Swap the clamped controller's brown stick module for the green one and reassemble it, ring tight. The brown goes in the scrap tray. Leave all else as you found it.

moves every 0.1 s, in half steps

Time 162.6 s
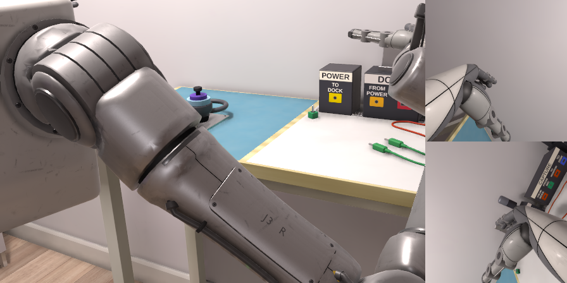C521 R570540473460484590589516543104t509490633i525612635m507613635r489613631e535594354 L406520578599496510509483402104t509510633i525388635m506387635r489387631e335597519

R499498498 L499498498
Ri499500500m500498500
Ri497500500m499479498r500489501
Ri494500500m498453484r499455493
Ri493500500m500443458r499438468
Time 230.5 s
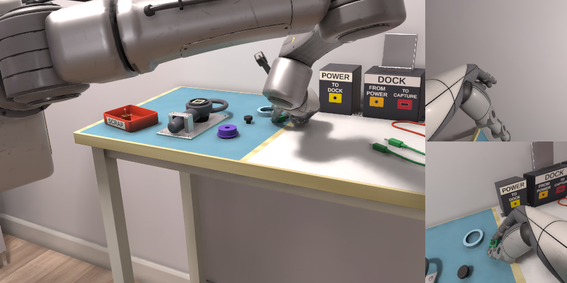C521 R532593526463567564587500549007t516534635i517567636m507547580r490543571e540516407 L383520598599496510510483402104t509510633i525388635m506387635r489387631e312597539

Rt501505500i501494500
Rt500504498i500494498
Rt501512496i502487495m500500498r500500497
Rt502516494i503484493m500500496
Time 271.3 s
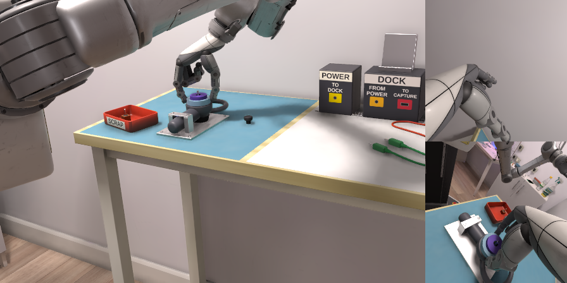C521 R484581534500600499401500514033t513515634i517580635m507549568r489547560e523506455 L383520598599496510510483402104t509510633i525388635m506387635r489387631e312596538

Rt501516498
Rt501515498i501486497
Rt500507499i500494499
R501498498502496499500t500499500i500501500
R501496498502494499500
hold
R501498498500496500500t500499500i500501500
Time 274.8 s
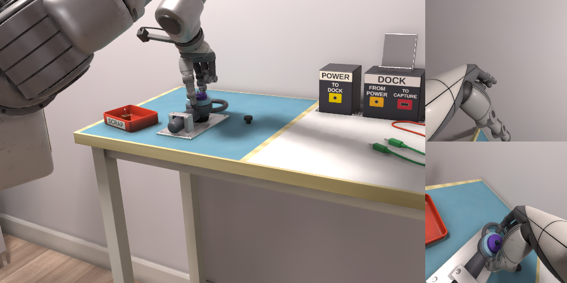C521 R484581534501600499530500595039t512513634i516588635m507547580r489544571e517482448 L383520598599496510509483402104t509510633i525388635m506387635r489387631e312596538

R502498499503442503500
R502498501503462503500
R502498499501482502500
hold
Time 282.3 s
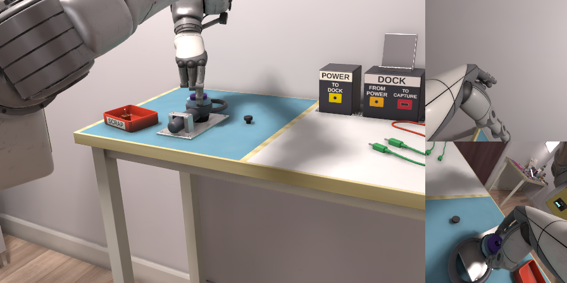C521 R485581534501600500499500400032t513517634i516582635m507548569r489545561e496505482 L383520598599496510510483402104t509510633i525388635m506387635r489387631e312596538

R487500497501524502500t502531493i505467491m500501499
R489500497501536502500t501531493
R491498498501540502500t502531493
R491498498501536502500t502532492i501469490
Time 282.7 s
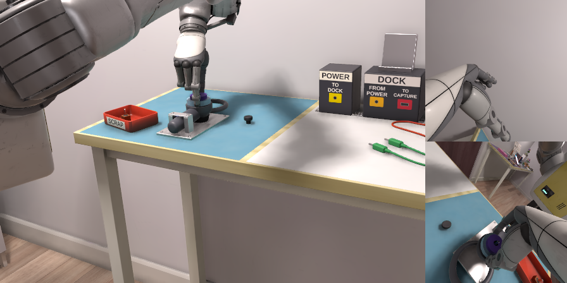C521 R485581534501600500478500402032t513517634i520581636m507549568r489547560e499508480 L384520598599496510510483402104t509510633i525388635m506387635r489387631e312596538

R494500500501524502500t502532492
R496500499t503532492
R496498499502504499500t503532493
Rt503532493
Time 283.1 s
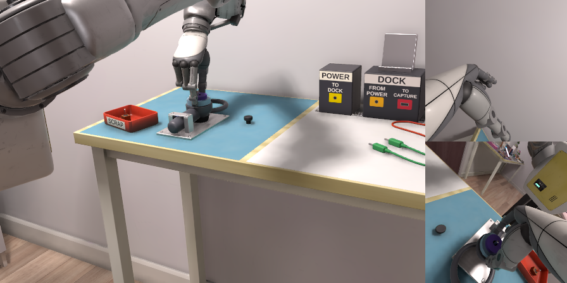C521 R484581534500600500466500406032t513516634i521580636m507549568r489547560e500509480 L383520598599496510510483402104t509510633i525388635m506387635r489387631e312596538

Rt504533492
R499498498500500500500t504533492
Rt504533492
Rt505533492i500470491
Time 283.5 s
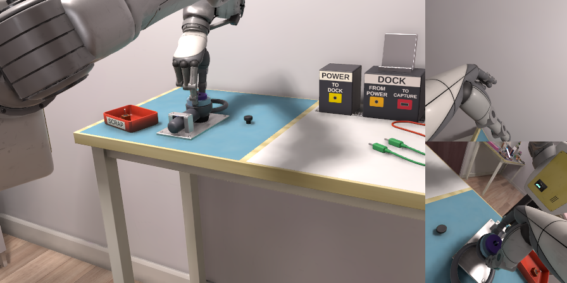C521 R484581534501600499467500405032t513516634i520580636m507549568r489547560e500509480 L383520598599496510510483402104t509510633i525388635m506387635r489387631e312596538

hold
hold
R499498496500500500500
hold
hold
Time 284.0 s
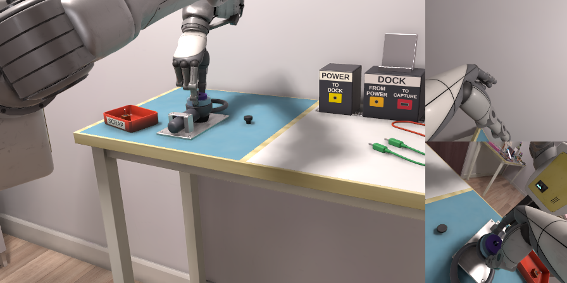C521 R484581534501600499469500405032t513516634i520580636m507549568r489547560e499509480 L383520599599496510510483402104t509510633i525388635m506387635r489387631e312596538

hold
R499498496500500500500
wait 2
Rt508533492i500470491
Rt505524496i499478494
Rt502507499i500494499
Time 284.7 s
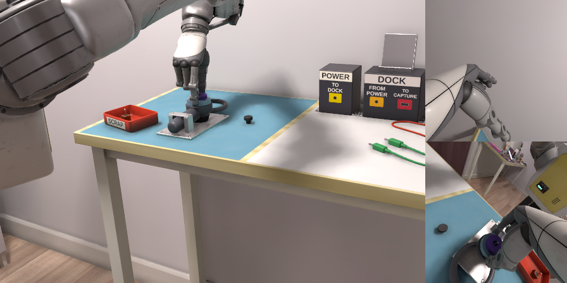C521 R484581534501600499470500405032t513516634i520580636m507549568r489547560e499508480 L383520598599496510510483402104t509510633i525388635m506387635r489387631e312596538

Rt500499500i501500500
Ri501501500
Ri500501500
Rt500501500i500501500
Rt500498500i500503500
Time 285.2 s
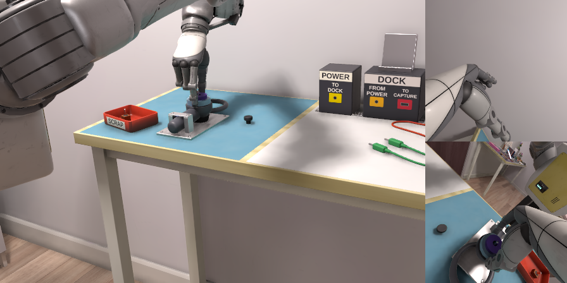C521 R484581534501600499469499405036t512513634i521582636m507549568r489547560e499509480 L383520598599496510510483402104t509510633i525388635m506387635r489387631e312596538

Rt500497500i500504500
Ri500502500
Rt500500499i498501500m500499504r500498503
Rt500502500i497501500m500499506r500499505
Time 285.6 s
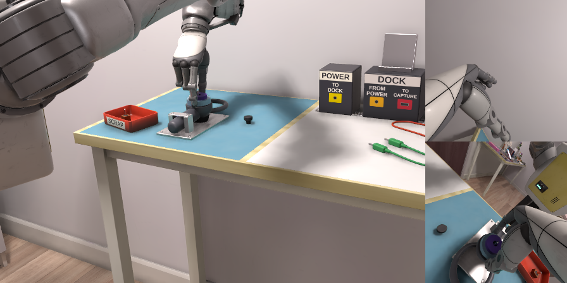C521 R484581534501600499469499405039t512511634i519586636m507548570r489546562e500509480 L383520598599496510510483402104t509510633i525388635m506387635r489387631e312596538

Ri496499500m500499512r500497510
R498498499502506501500t501505501i498496500
R498500499502510501500t501504500i499495500
R499500498502512501500t500498500i500495500
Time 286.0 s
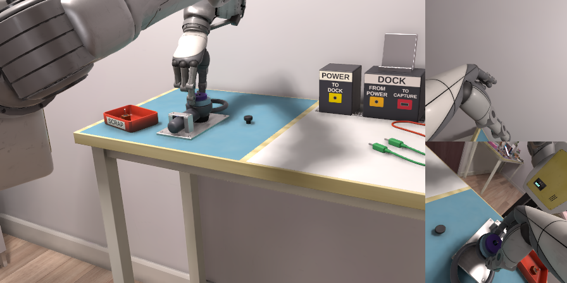C521 R484581534500600500464500407035t513514634i517583636m507547580r489543571e500509479 L383520598599496510510483402104t509510633i525388635m506387635r489387631e312596538

R499500498500516500500t500502499i500496499
R499498498500536500500t500511499i501488498m500500497r500500498
R499498498500556500500t501519498i502481496r500500497
R499498498501568502500t501521497i502479495m500500496r500500497
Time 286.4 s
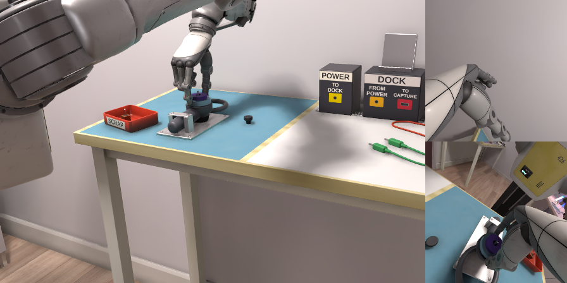C521 R484581534501600500439500421033t513515634i518580635m507547578r489543569e504510477 L383520598599496510510483402104t509510633i525388635m506387635r489387631e312596538

R498498499502572501500t501522497i501477495m500500497r500500497
R498498501502574499500t501522497i500478495m500500497r500500497
R502498499500570500500t502523496m500500497r500500497
R505498496501548502500t502523496i501480495m500500497r500501497
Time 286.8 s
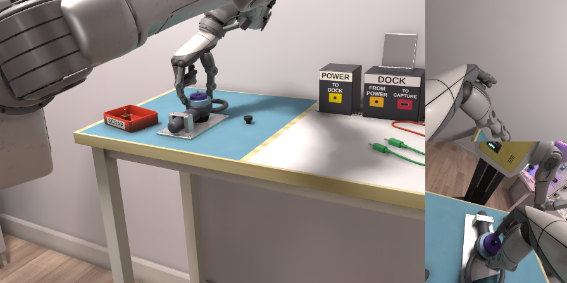C521 R483581535501600500409500458032t513515634i517579635m507547574r489544565e513511469 L383520599599496510510483402104t509510633i525388635m506387635r489387631e312596538

R505498495501526502500t502523496m500500497r500501497
R503498495500516500500t502522496m500500497r500501497
R501498496500514500500t502522496m500500497
R502498493502514499500t502522496m500500497r500501498
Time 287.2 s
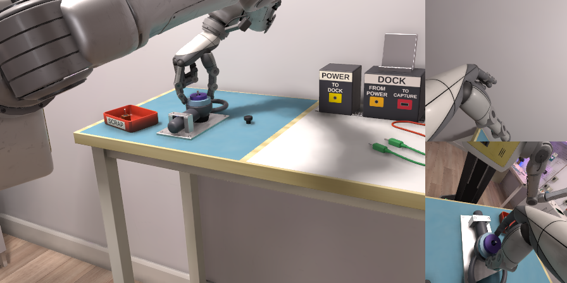C521 R483581535500600500405500468032t513515634i517578635m507547570r489545561e516511466 L383520599599496510510483402104t509510633i525388635m506387635r489387631e312596538

R502498493502512499500t502522496m500501498e507496490
R502498493500510500500t502523496r500502499
R502498493500506500500t502523496
Rt502523496
Rt502523496
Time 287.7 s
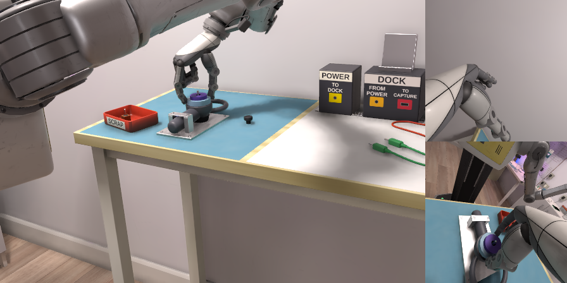C521 R483581535500600500404500471033t513515634i517578635m507548568r489547560e517510464 L383520599599496510510483402104t509510633i525388635m506387635r489387631e312596538

R502498493500504500500t502528495i502476494
R502498493500514500500t503532493i503472492
R502498493500524500500t503533492i503472491
R504500493500538500500t503533493
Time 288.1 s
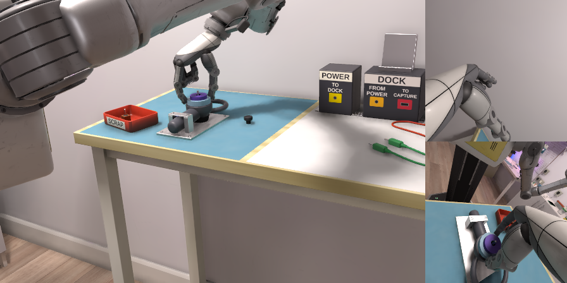C521 R483581535500600500402500478032t513514634i518578635m507548568r489547560e518510463 L383520599599496510510483402104t509510633i525388635m506387635r489387631e312596538

R504498493500546500500t503533493i502472491
R504498491500546500500t504533493
R502498493502538499500t504534492
R501498498502524499500t504534492
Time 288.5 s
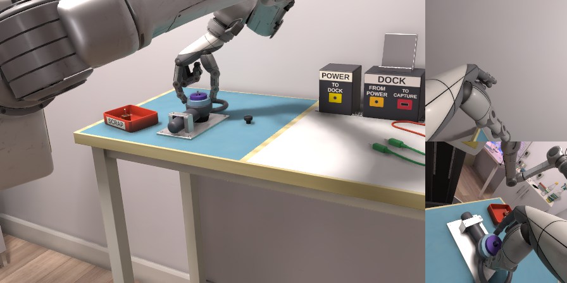C521 R483581535500600500400500507033t513514634i519578635m507548568r489547560e522508456 L383520598599496510509483402104t509510633i525388635m506387635r489387631e312596538

Rt504533492
Rt504534492
Rt504533492
R500498494500504500500t503524496i501480495
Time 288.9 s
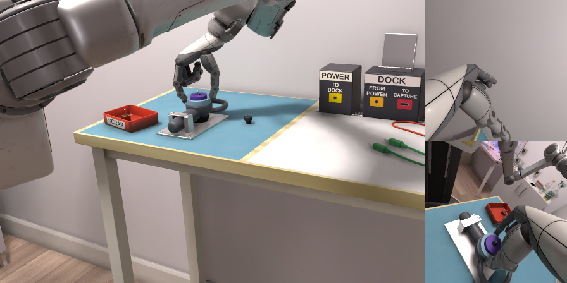C521 R483581535500600500400500509033t513514634i518578635m507548568r489547560e523508456 L383520598599496510510483402104t509510633i525388635m506387635r489387631e312596538

Rt501507500i500494499
Rt500499500i500501500
hold
hold
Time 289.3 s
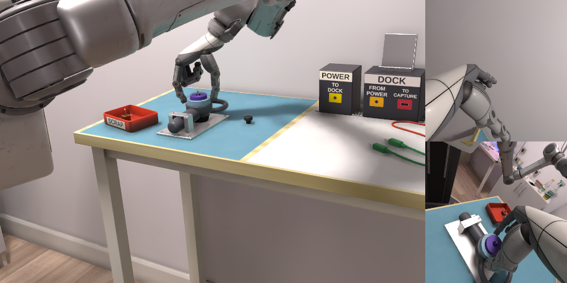C521 R483581535500600500401500510036t512512634i519581635m507548568r489547560e523508455 L383520598599496510510483402104t509510633i525388635m506387635r489387631e312596538

Rt500500499i500501500
Rt499497500i500502500
Rt499496500i500503500
hold
Rt500502500i499503500m500499505r500498504
Rt501505500i499503500m500499506r500499505
